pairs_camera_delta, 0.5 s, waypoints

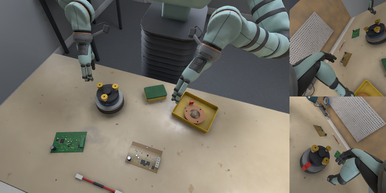R -203 -90 608, -2 57 82, -2 82 -57, 44, tips 12 11 104, 17 68 105, 4 67 106. L 127 -26 507, -2 58 82, 63 -62 46, 81, tips 13 16 100, 18 -95 101, 3 -95 102. Base. Camera 1353, 2 -57 -82

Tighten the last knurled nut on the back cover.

R: position x=-89 y=-77 z=+31 rotation rx=+0.1 ry=+1.0 rz=+1.7 grip=+1 thumb thumb_x=+0 thumb_y=+0 thumb_z=+0 index index_x=+0 index_y=+0 index_z=+0 middle middle_x=+0 middle_y=+0 middle_z=+0 | L: position x=-1 y=-1 z=+0 rotation rx=+0.0 ry=+0.1 rz=-0.1 grip=-1 thumb thumb_x=+0 thumb_y=+0 thumb_z=+0 index index_x=+0 index_y=-1 index_z=-1 middle middle_x=+0 middle_y=+0 middle_z=+0 | base forward=+0 left=+0 turn_left=+0.0
